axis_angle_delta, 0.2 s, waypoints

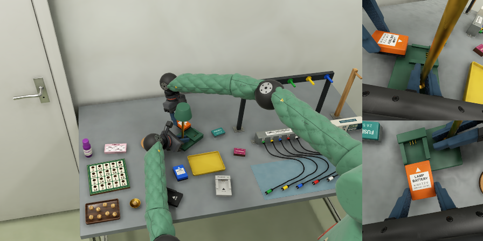R 1003 -307 51, -34 1 -94, 2 100 0, 47. L 910 -251 29, -10 -88 -46, -99 11 0, 11. Camera 90 667 1341, 49 -53 -70, -72 -69 2

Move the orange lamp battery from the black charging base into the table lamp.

right position: 0.0 0.0 -1.0; rotation: -0.07 -0.44 0.89 0.8; gripper: 3.7
left position: 0.0 0.2 -0.6; rotation: 0.77 -0.02 0.64 1.1; gripper: 0.0
